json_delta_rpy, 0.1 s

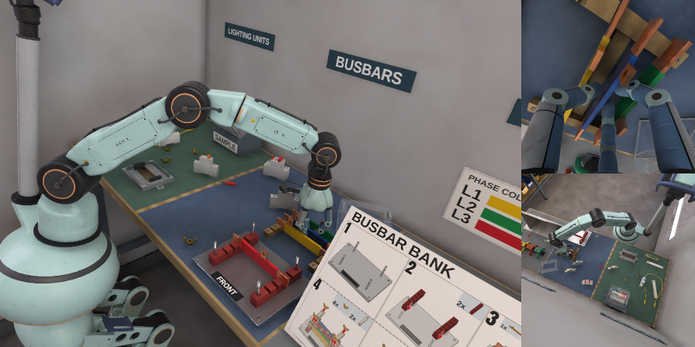R 440 -434 35, 0 0 -100, 100 2 0, 19, tips 0 -17 146, 15 9 147, -15 9 147. Base. Camera -229 -891 654, 61 62 -50, 74 -66 9

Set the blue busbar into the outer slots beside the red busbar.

{}
